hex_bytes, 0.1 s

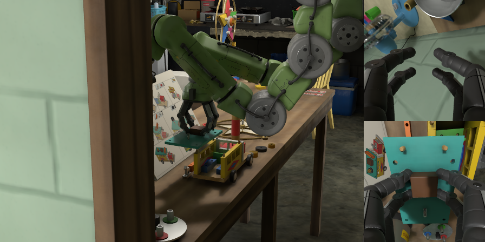R 45 521 1749, -1 100 0, 90 1 -44, 34, tips 19 -25 146, 18 25 146, -18 25 146, -18 -25 146. L -213 357 1442, -70 71 9, 39 50 -77, 27, tips 18 21 146, 18 -22 147, -18 -22 147, -18 21 147. Base. Camera 677, 0 27 96, 100 1 0

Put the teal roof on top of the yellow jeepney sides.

8038018078017FF7EFD99800800800800800800800800800800800800800800800800800800CA8800800800800800800800800800800800800800800800
